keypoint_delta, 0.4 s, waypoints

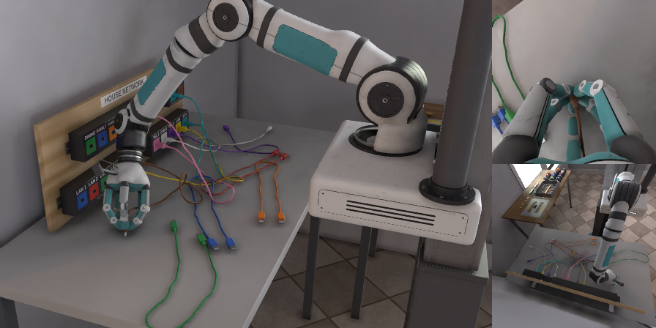R -267 687 1140, 1 79 -61, -1 61 79, 7, tips 0 -12 143, 11 -3 142, 7 9 142, -7 9 142, -11 -4 143. Base. Camera 707, 1 41 91, 100 -3 0

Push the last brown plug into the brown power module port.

R500497500500494491500506507t500522484i471510474m481475474r519475474l531511473 B500500500
